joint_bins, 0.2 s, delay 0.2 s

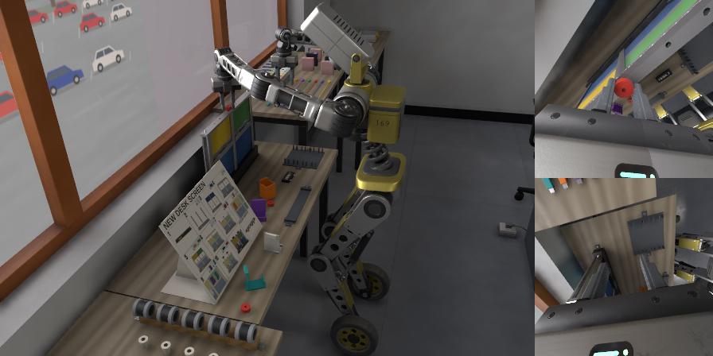R joints 117 60 -97 100 -74 103 -49, 420 -300 349, 0 0 -100, -100 -1 0, 52. L joints 107 -2 -96 39 -74 99 165, 560 18 338, 0 0 -100, -84 -55 0, 28. Torso joints 380. Base. Camera -246 1697 1055, 31 -81 -50, -94 -34 -4

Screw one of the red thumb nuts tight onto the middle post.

128 128 128 128 128 128 128 120 127 128 131 128 125 129 63 47 128 128 128 128
